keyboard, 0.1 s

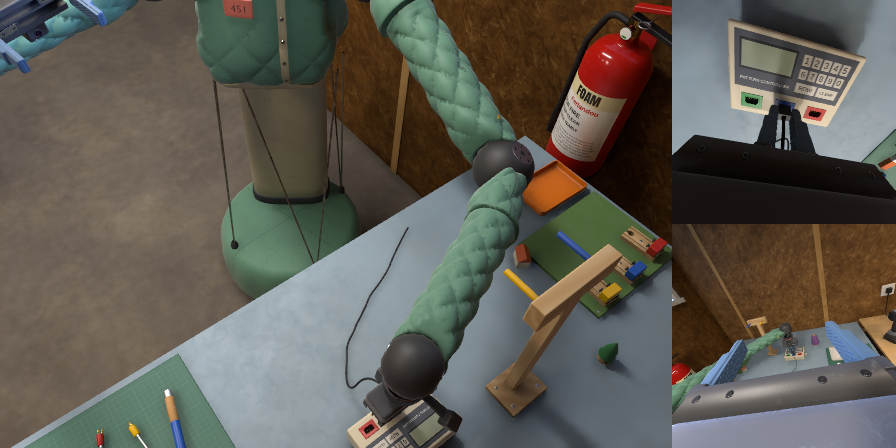R -367 461 656, 74 7 -66, -67 8 -74, 110. L 98 961 335, -5 100 7, -80 0 -59, 17. Camera 1029, 0 80 60, 100 0 0

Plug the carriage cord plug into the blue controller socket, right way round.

L> f2 x17
